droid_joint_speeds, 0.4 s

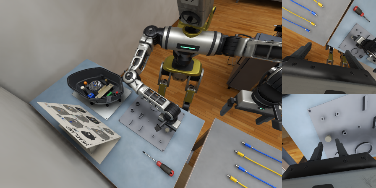R joints 70 10 -79 77 -111 93 84, 468 -3 79, -1 0 -100, -34 -94 1, 42. L joints 124 44 -103 87 -66 103 -138, 459 240 366, 0 0 -100, 0 -100 0, 110. Torso joints 393. Base. Camera 763 -15 836, -52 -23 -82, -32 94 -7

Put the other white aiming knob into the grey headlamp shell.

[-0.07, -0.05, -0.05, -0.10, -0.06, -0.09, -0.03, 0.62, 0.00, 0.00, 0.00, 0.00, 0.00, 0.00, 0.00, 0.00, 0.000, 0.000, 0.000, 0.000]
